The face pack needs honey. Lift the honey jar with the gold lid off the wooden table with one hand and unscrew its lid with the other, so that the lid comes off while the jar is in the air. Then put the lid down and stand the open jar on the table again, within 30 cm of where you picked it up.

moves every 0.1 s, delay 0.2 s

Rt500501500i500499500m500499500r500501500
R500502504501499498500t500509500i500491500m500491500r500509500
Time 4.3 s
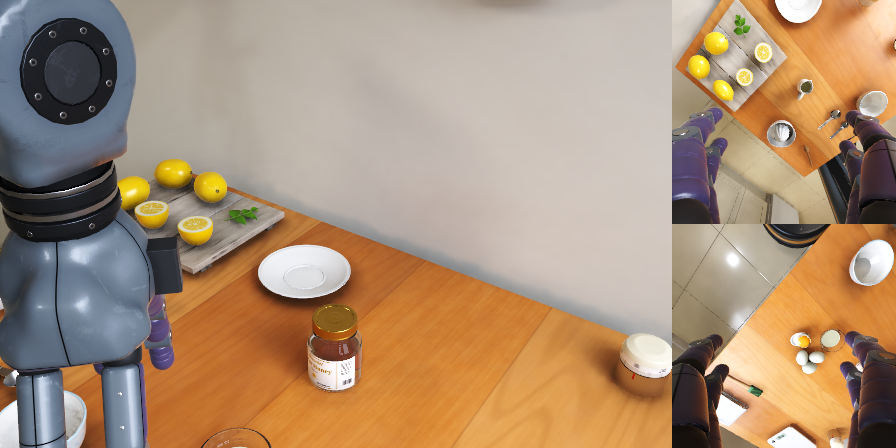C531 R462590327500600500484500599151t522413676i522587676m478587676r478413676e379541259 L409572464500600500516500401152t522588676i522412676m478412676r478588676e308538462

R501505512502499496500t500512500i500488500m500488500r500512500
R502509522504498493500t500511500i500489500m500489500r500511500
R503514534505497488500t500507499i500490499m500490499r500510499
R504518542506496485500t500505500i500489500m500489500r500511500e499501495
R504520546508495483500t500505500i500489500m500489500r500511500e500501496
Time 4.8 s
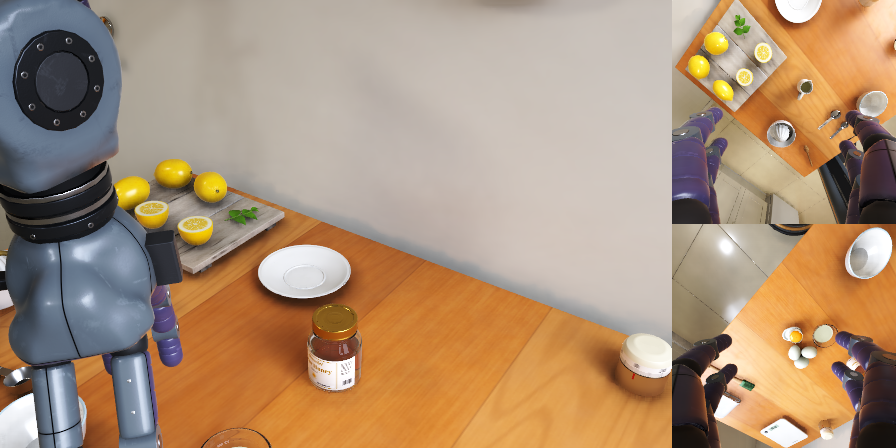C531 R463593335508600504481497598129t522426676i522574676m478574676r478426676e379541258 L409572464500600500516500401152t522588676i522412676m478412676r478588676e308538462

R505521548508495482500t500507500i500488500m500488500r500512500e501504498
R506522548508495481500t500508500i500489500m500489500r500511500e503505502
R506524548507495481500t500508500i500496500m500496500r500504500e504506506
R506525548507495482500t500508500i500496500m500496500r500504500e505508510
R506525546507495482500i500499500m500499500r500501500e506509513
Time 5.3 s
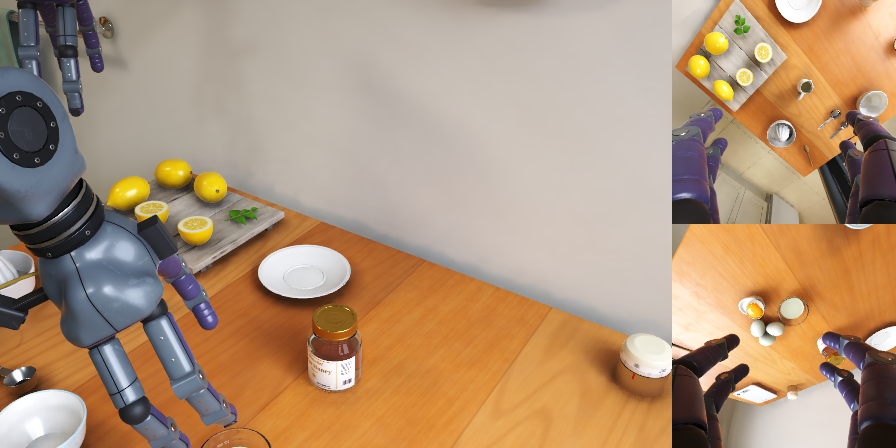C531 R467604361539590518471493595102t522436676i522557676m478557676r478443676e380543259 L409572464500600500516500401152t522588676i522412676m478412676r478588676e308539462

R507524543507496482500t500508501i500482499m500482499r500518499e506510516
R507525541506496482500t500501500i500499500m500499500r500501500
R508525538505496483500t500509499i500489499m500489499r500511499
R510526535505497484500t500500499i500508500m500508500r500492500
R511526532505497484500i500506500m500506500r500494500
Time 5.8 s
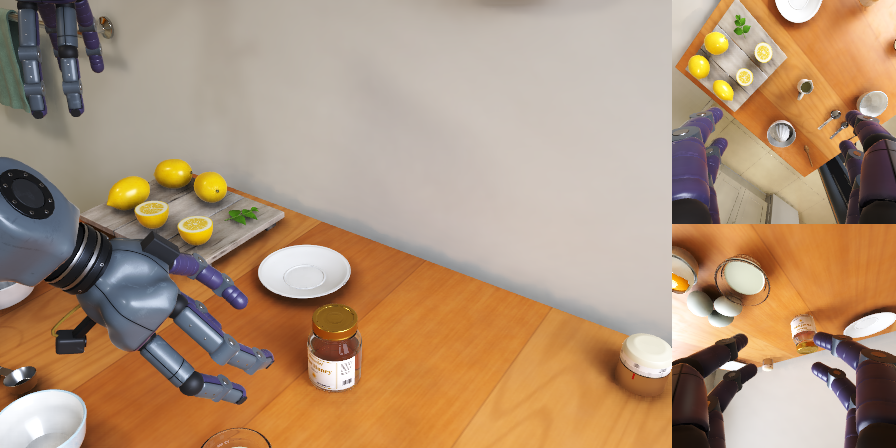C531 R472617386563571531462494592085t522445676i522549676m478549676r478451676e383549268 L409572464500600500516500401152t522588676i522412676m478412676r478588676e308539462

R511527528505497485500
R512526523504497486500
R511523517504498488500
R509520511503499491500e502525509
R507514506502499493500
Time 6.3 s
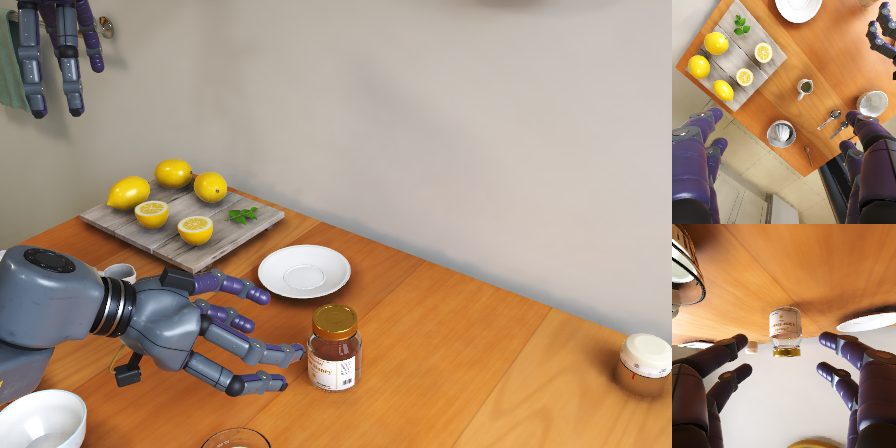C531 R478630402577551538456499590090t522445676i522554676m478554676r478446676e387565280 L409572464500600500516500401152t522588676i522412676m478412676r478588676e308539462

R505508504502499495500
R503505501
hold
hold
hold
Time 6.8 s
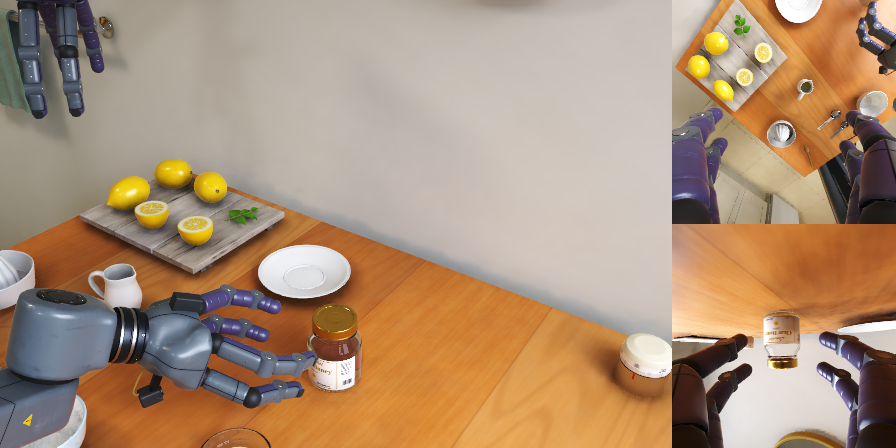C531 R481636405581542541455500589090t522445676i522554676m478554676r478446676e388574284 L409572464500600500516500401152t522588676i522412676m478412676r478588676e308538462

R501500500
R505502501
R509505503
R515508506
R520511509
R523512510
